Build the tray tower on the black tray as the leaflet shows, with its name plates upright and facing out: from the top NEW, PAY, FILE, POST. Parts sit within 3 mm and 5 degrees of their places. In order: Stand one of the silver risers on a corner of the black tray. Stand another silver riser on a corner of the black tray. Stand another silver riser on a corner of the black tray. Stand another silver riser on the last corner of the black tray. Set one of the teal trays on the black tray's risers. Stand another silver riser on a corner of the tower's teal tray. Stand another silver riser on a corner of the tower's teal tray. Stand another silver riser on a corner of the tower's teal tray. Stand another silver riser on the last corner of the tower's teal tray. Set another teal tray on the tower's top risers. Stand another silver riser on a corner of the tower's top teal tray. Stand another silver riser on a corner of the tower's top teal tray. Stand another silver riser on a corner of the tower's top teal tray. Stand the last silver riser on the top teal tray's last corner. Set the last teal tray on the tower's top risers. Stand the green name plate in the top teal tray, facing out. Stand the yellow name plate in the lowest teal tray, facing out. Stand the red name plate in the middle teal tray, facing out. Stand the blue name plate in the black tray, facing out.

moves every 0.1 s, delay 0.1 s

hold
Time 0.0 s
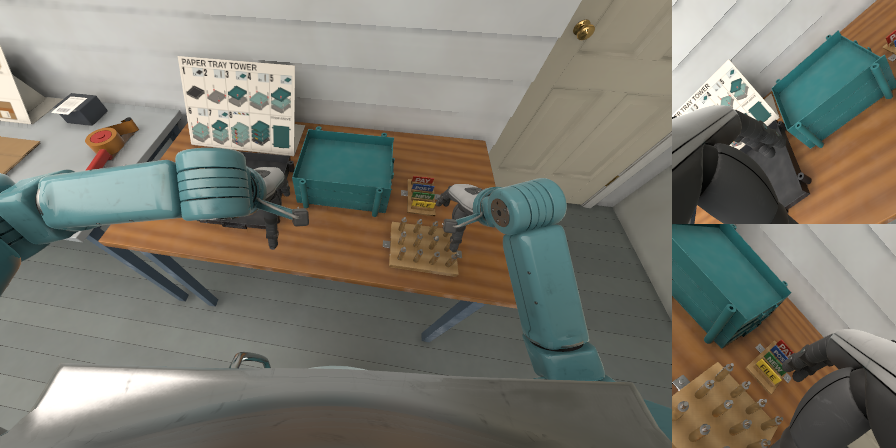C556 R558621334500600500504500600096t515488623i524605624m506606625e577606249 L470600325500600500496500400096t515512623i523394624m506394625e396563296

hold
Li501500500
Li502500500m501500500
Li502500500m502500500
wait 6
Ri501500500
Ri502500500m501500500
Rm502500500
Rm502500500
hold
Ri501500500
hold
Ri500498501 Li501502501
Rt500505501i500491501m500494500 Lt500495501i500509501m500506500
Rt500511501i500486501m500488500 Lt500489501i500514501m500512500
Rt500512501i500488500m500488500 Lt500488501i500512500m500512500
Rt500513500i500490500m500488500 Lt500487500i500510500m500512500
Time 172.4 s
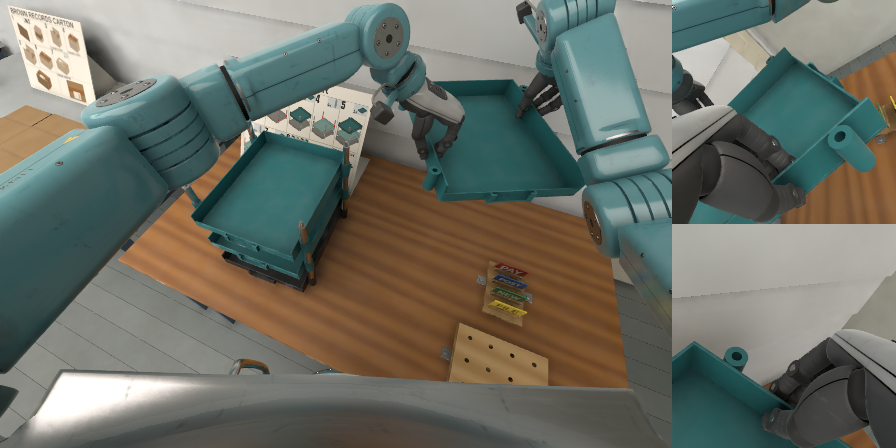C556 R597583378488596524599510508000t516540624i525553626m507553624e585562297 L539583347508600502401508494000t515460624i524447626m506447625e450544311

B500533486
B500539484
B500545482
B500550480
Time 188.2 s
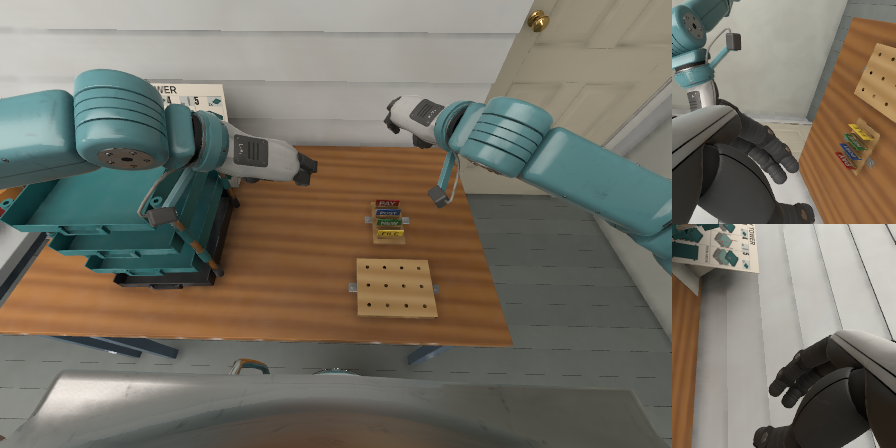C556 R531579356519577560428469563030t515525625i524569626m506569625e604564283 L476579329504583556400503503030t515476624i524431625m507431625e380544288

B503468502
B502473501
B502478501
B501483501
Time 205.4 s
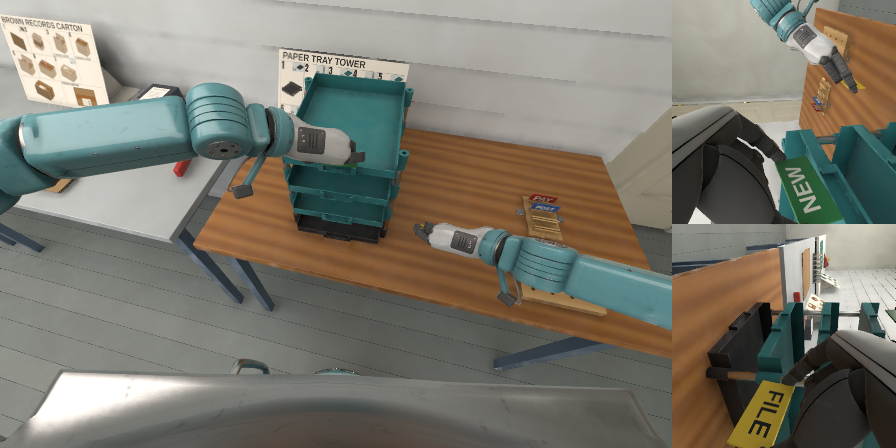C556 R553627333507571570403490521044t515507624i515588625m506544568e623565252 L498584348522570568403511521045t515494624i515413625m506456569e396548300

L500507501
hold
hold
L500500501
L500500503500499500500
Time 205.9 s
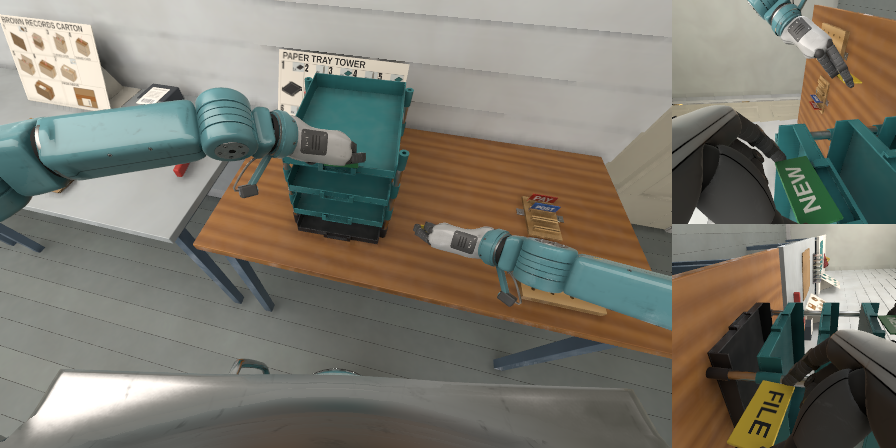C556 R553627333507571570403490520044t515507624i515588625m506544568e623565252 L498586350522570568403510521045t515494624i515413625m506456569e397550300

L501500504
L501500504
L500500504499500500500
L498500503
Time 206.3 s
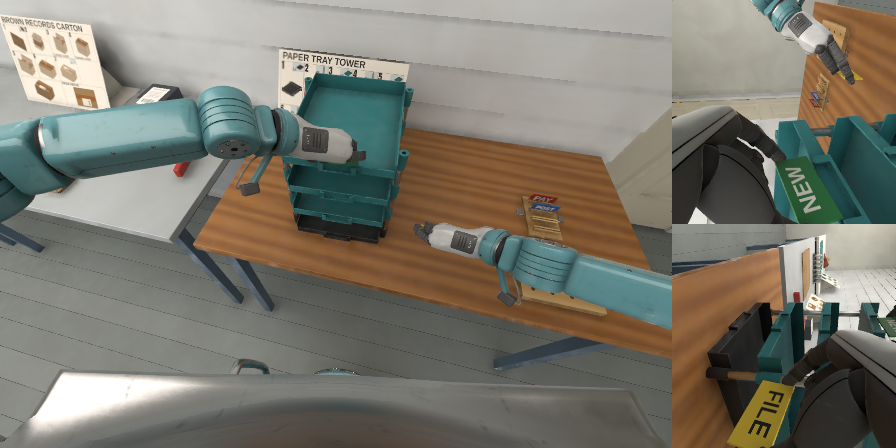C556 R553627333507571570403490520044t515507624i515588625m506544568e623565252 L499586351522570568403510520045t515494624i515413625m506456569e398550301

L496500502500500500500
L494500501
L494500501
L496501501
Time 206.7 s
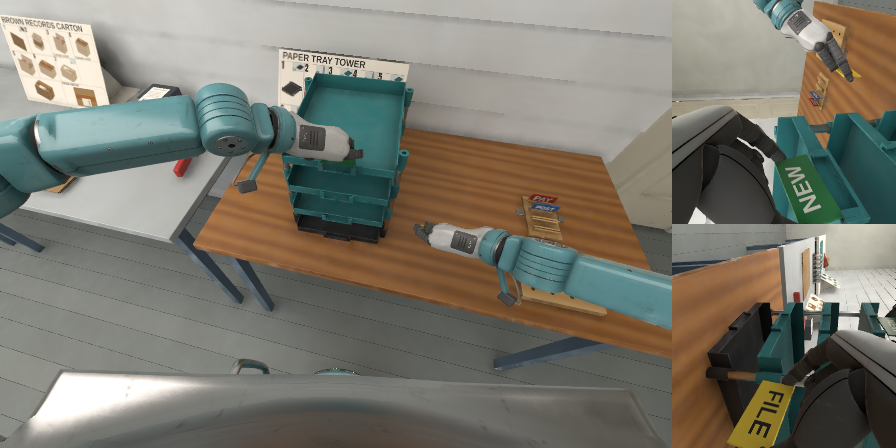C556 R553627333507571570403490520044t515507624i515588625m506544568e623565252 L497587352521571568403510520045t515494624i515413625m506456569e397549300

L497503501
L498505500
L499505500500500501500
L501505499501500503500
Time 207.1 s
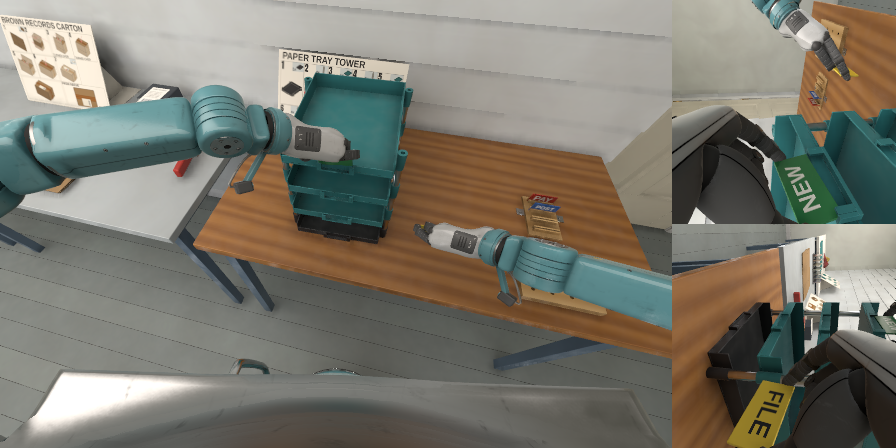C556 R553627333507571570403490520044t515507624i515588625m506544568e623565252 L496588352522571568403511520045t515494624i515413625m506456569e396549300

L503505499501500505500
L504504498501500506500
L504504498501500506500
L503504498501500505500
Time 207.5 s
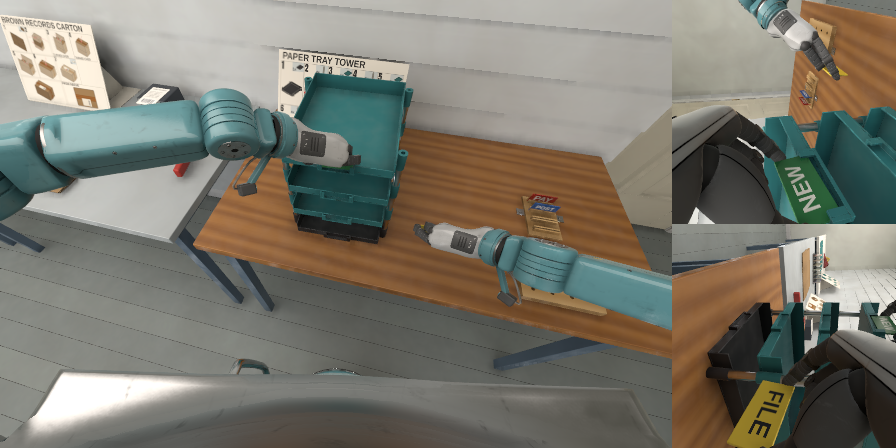C556 R553627333507571570403490520044t515507624i515588625m506544568e623565252 L497590352517571569402504520045t515494624i515413625m506456569e398549301

hold
Lt499495500
hold
hold
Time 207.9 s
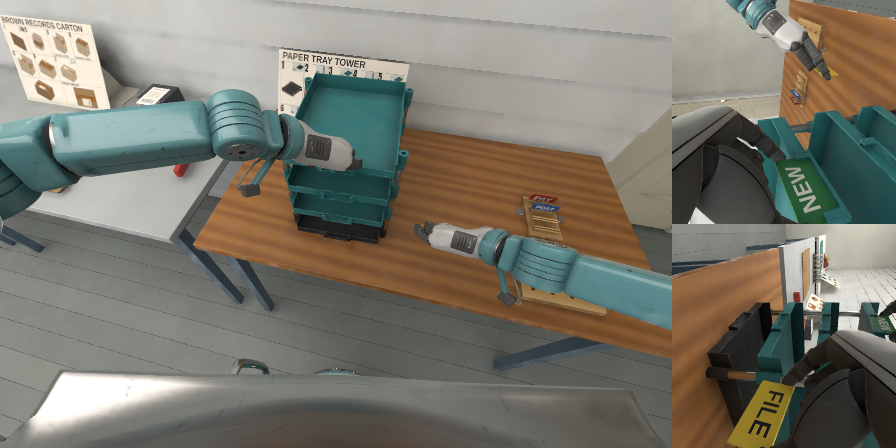C556 R553627333507571570403490520044t515507624i515588625m506544568e623565252 L497591352514571569402500520045t515494624i515413625m506456569e400549302

hold
hold
L501500500
hold
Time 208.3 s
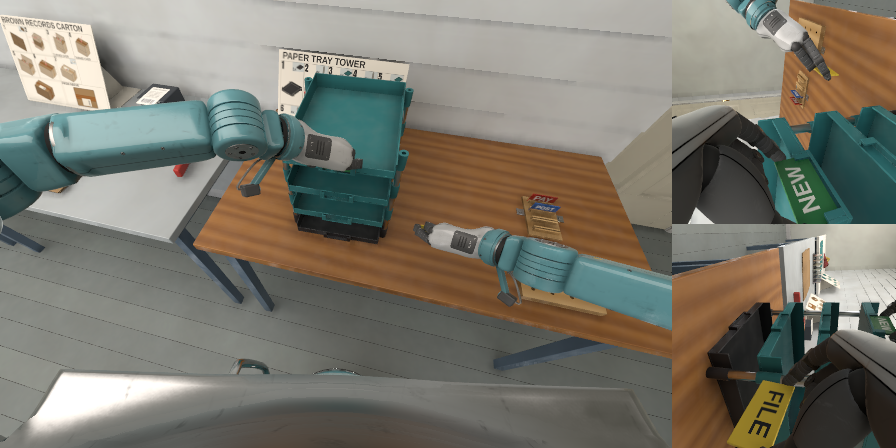C556 R553627333507571570403490520044t515507624i515588625m506544568e623565252 L497591352514571569402500520044t514494624i515413625m506456569e400549302

hold
Lt500497500i500504500
Lt500499500i500501500
Lt500501500i500499500
Lt500501500i500498500
Lt500502500i500498500
Lt500502500i500497500
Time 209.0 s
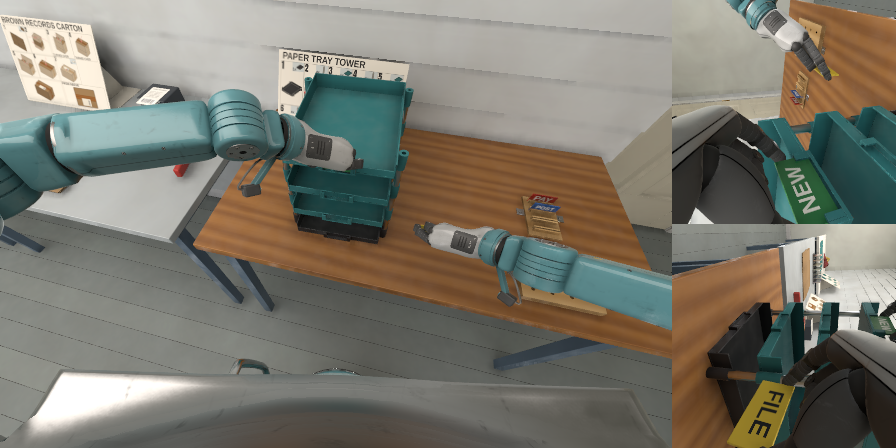C556 R553627333507571570403490520044t515507624i515588625m506544568e623565252 L497591352514571569402500520047t514495624i515411625m506456569e400549302

Lt500505500i500494500m500500501
Lt500507500i500493500m500500503
Lt501505500i500496500m500500504
Lm500500504
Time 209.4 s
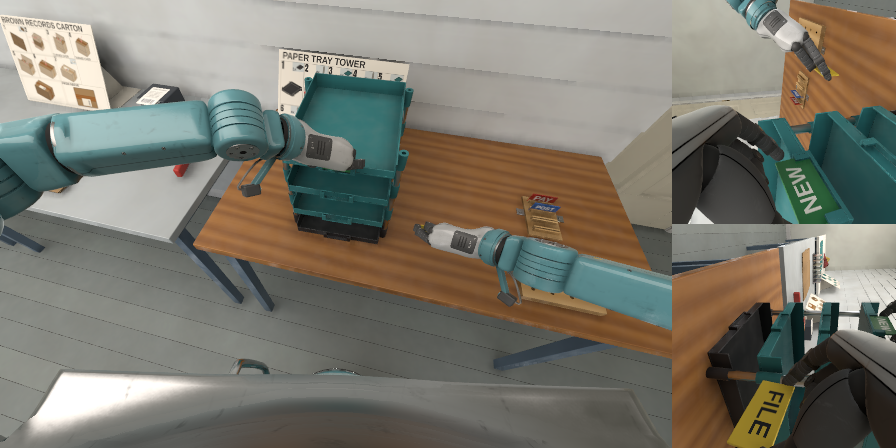C556 R553627333507571570403490520044t515507624i515588625m506544568e623565252 L498591352514571569402500520055t514500624i515405625m506456570e400549302

L500499499
L498492490
R498500500 L493485482500499500500
R489500501 L479483481500496499500
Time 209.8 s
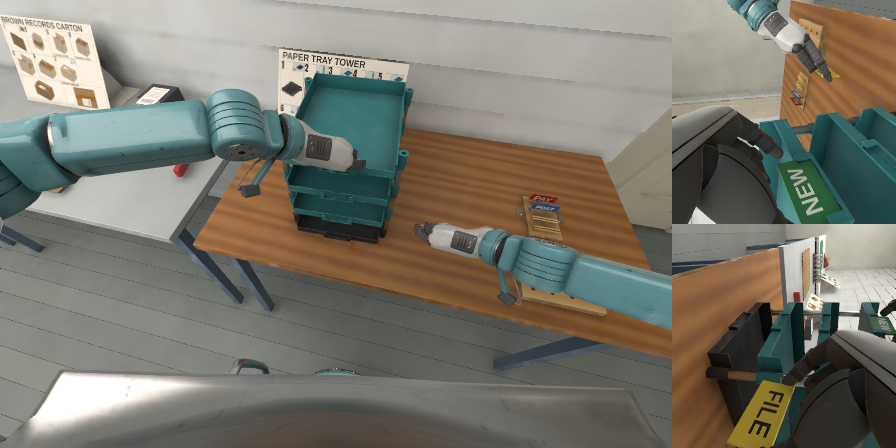C556 R553627333507571570403490520044t515507624i515588625m506544568e623565252 L497589350514571569402500520058t515502624i515404625m506456574e399549301

R477500504 L464485485500493497500
R464500506 L453491493500490497500
R456500507 L448496500499488496500
R453500507 L447498504499487496500
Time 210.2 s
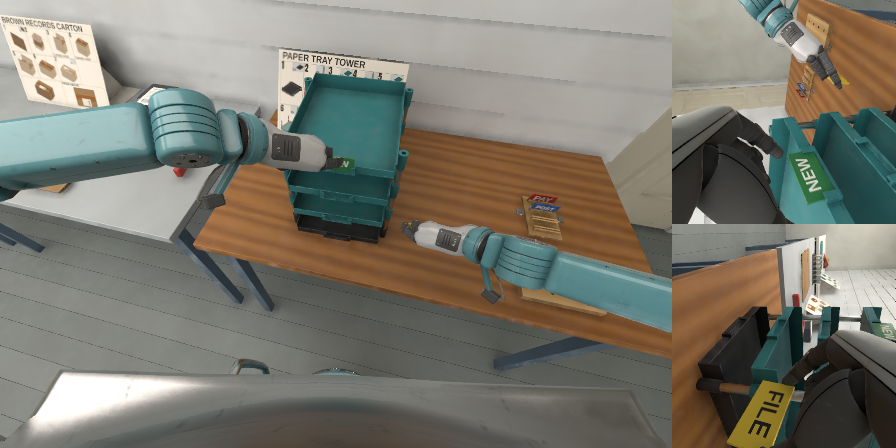C556 R544627334507571570403490520044t515507624i515588625m506544568e619570257 L483583344509570571401503511058t515502624i515404625m506456574e387547293

R452500507 L449499505500487496500e470493465
R452499508501500500500 L456499504500488497500
R452499508 L463499503500491498500
R452500508 L473500502500493498500
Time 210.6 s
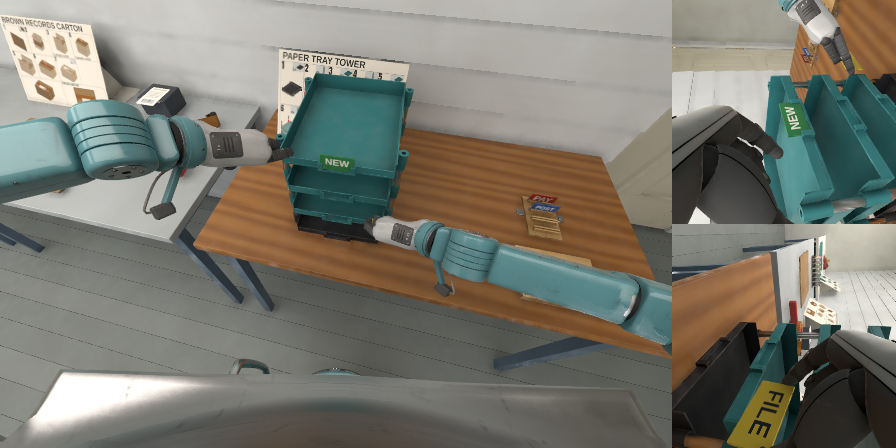C556 R524628338508571570403490520044t515507624i515588625m506544568e606580267 L461582346500570571401509492058t515502624i515404625m506456574e373545278

R453500508 L482499502500495499500
R453500509e460512520 L491499501
R456501511e461508519 L497500500
R471503518e471502516
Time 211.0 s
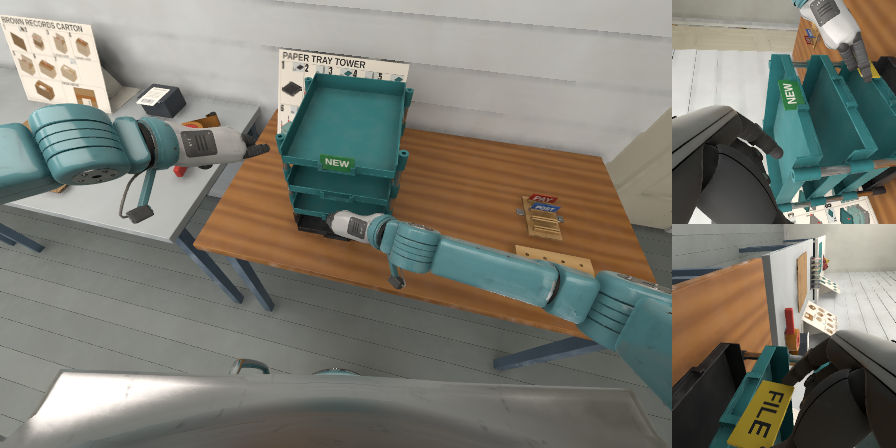C556 R500628342508570571403490521044t515507624i515588625m506544568e585588278 L453582346496570571402510485058t515502624i515404625m506456574e370544272

R488505523e483497513
R498508518
R501510508
R501507502
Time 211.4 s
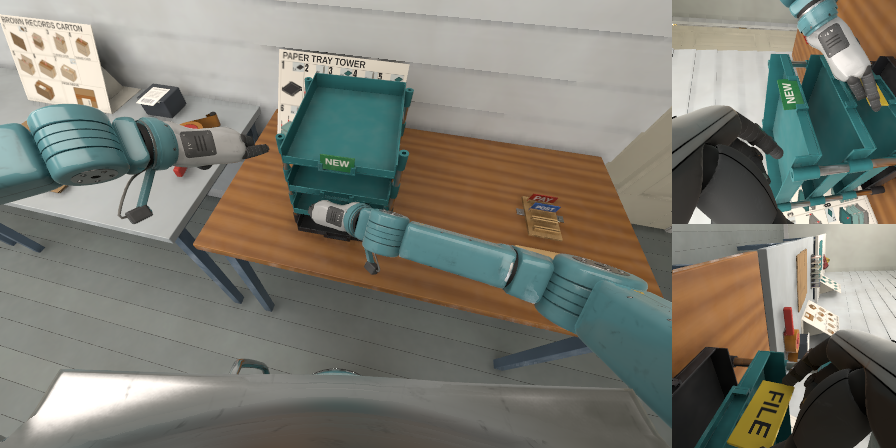C556 R495630350508570571403490521044t515507624i515588625m506544568e580587282 L452582346496570571402510484058t515502624i515404625m506456574e370544272

hold
hold
R500501501
R501501503
